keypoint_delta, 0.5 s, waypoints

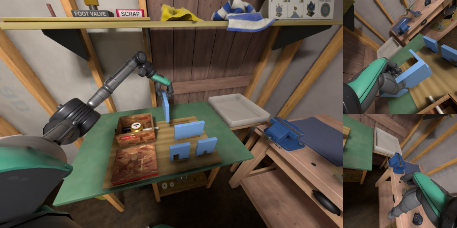R 529 296 122, 0 100 0, 36 0 93, 96, tips 15 -12 123, 21 106 124, 4 106 125, -13 107 122, -28 104 102. L -38 314 544, 1 100 0, -99 1 -11, 14, tips 16 -32 124, 21 -62 125, 4 -61 125, -12 -60 122, -27 -60 109. Base. Camera 571, -1 62 79, 100 1 0

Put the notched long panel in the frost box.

R500500500 L434503461517501510485501484t499486495i500509497m500504499r500502499l500500500 B500500500
